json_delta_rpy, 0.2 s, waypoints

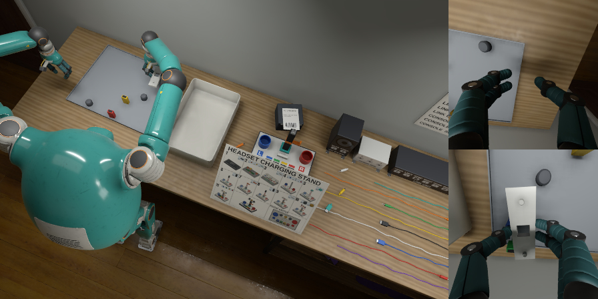R 604 -74 113, 0 0 -100, 4 100 0, 35, tips 0 -26 144, 12 26 146, -12 26 146. L 478 335 152, 0 0 -100, 9 100 0, 37, tips 0 28 145, 12 -27 147, -12 -26 146. Base. Camera -337 -526 1492, 42 4 -91, 21 -98 6

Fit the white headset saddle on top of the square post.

{"right": {"position": {"x": -26.8, "y": -59.3, "z": 51.2}, "rotation": {"roll": 0.2, "pitch": 0.6, "yaw": 32.8}, "grip": 0.16, "thumb": {"thumb_x": 0.0, "thumb_y": 13.5, "thumb_z": -4.3}, "index": {"index_x": 0.0, "index_y": -11.6, "index_z": -2.9}, "middle": {"middle_x": 0.0, "middle_y": -11.6, "middle_z": -2.9}}, "left": {"position": {"x": -0.3, "y": -0.3, "z": -0.1}, "thumb": {"thumb_x": 0.0, "thumb_y": 0.4, "thumb_z": 0.0}, "index": {"index_x": 0.0, "index_y": 0.3, "index_z": 0.0}, "middle": {"middle_x": 0.0, "middle_y": -0.3, "middle_z": 0.0}}, "base": {"forward": -0.1, "left": -0.2, "turn_left": 0.0}}
